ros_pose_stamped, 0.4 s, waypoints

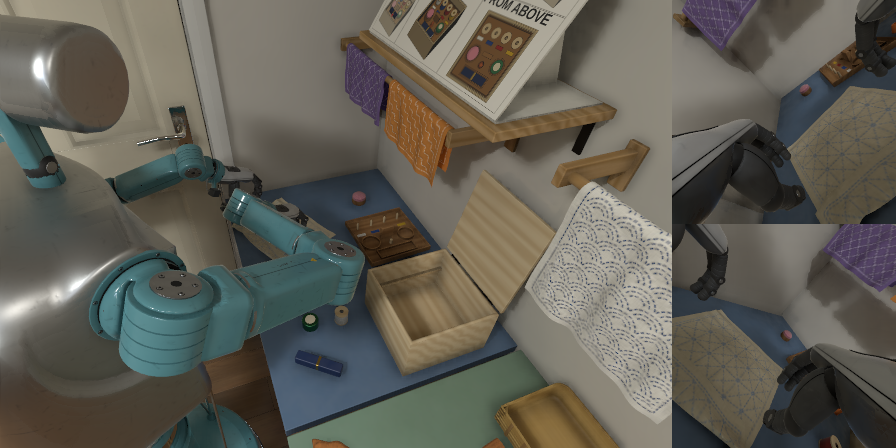R 507 18 78, 14 -2 -99, 99 -7 14, 39, tips 15 20 124, 21 74 125, 4 74 125. L 542 217 78, 14 -2 -99, -98 14 -14, 39, tips 15 -20 124, 21 -74 125, 4 -74 125. Base. Camera -18 -554 807, 59 46 -67, 63 -78 2
right_pose: {position: {x: 0.5071, y: 0.0183, z: 0.0784}, orientation: {x: 0.731, y: 0.678, z: 0.044, w: 0.052}}
right_gripper: {position: 0.0392}
right_thumb: {thumb_x: 0.0147, thumb_y: 0.0199, thumb_z: 0.1240}
right_index: {index_x: 0.0211, index_y: 0.0741, index_z: 0.1254}
right_middle: {middle_x: 0.0042, middle_y: 0.0740, middle_z: 0.1250}
left_pose: {position: {x: 0.5418, y: 0.2170, z: 0.0779}, orientation: {x: -0.652, y: 0.755, z: -0.054, w: 0.047}}
left_gripper: {position: 0.0393}
left_thumb: {thumb_x: 0.0152, thumb_y: -0.0197, thumb_z: 0.1243}
left_index: {index_x: 0.0212, index_y: -0.0740, index_z: 0.1254}
left_middle: {middle_x: 0.0040, middle_y: -0.0740, middle_z: 0.1253}
base: {forward: 0.0000, left: 0.0000, turn_left: 0.000}

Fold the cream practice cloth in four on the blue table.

right_pose: {position: {x: 0.5220, y: 0.0116, z: 0.0637}, orientation: {x: 0.736, y: 0.675, z: 0.029, w: 0.033}}
right_gripper: {position: 0.0390}
right_thumb: {thumb_x: 0.0149, thumb_y: 0.0203, thumb_z: 0.1241}
right_index: {index_x: 0.0211, index_y: 0.0736, index_z: 0.1253}
right_middle: {middle_x: 0.0043, middle_y: 0.0741, middle_z: 0.1250}
left_pose: {position: {x: 0.5517, y: 0.2159, z: 0.0625}, orientation: {x: -0.661, y: 0.749, z: -0.035, w: 0.026}}
left_gripper: {position: 0.0379}
left_thumb: {thumb_x: 0.0152, thumb_y: -0.0207, thumb_z: 0.1243}
left_index: {index_x: 0.0211, index_y: -0.0735, index_z: 0.1254}
left_middle: {middle_x: 0.0040, middle_y: -0.0730, middle_z: 0.1253}
base: {forward: 0.0001, left: 0.0001, turn_left: 0.000}
